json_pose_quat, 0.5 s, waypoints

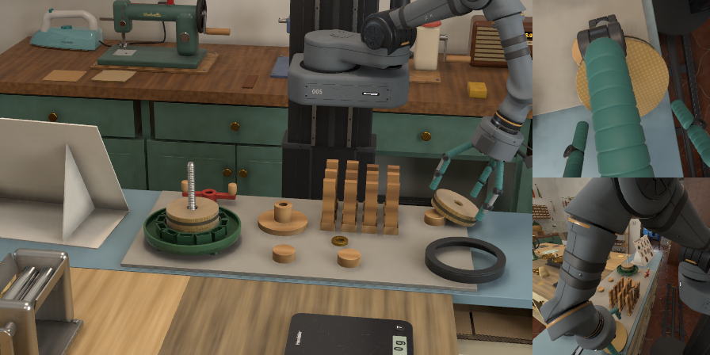R 368 321 50, 0 -38 -92, -87 -46 19, 128. Camera 2239 97 894, -91 -11 -40, -12 99 1
{"arm": {"position": [0.368, 0.321, 0.050], "rotation": [0.169, 0.849, -0.492, 0.096], "gripper": 0.128}}

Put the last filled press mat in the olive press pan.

{"arm": {"position": [0.367, 0.314, 0.039], "rotation": [0.172, 0.848, -0.492, 0.100], "gripper": 0.098}}
